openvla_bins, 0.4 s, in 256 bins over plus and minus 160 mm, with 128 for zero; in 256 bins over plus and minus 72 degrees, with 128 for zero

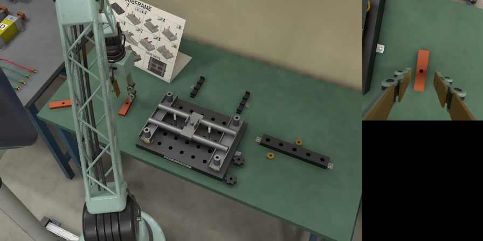R -245 -115 1670, 4 57 82, -94 -26 23, 56. Base. Camera 1368, -4 -57 -82

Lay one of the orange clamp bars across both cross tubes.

131 141 143 127 128 128 77 128 128 128
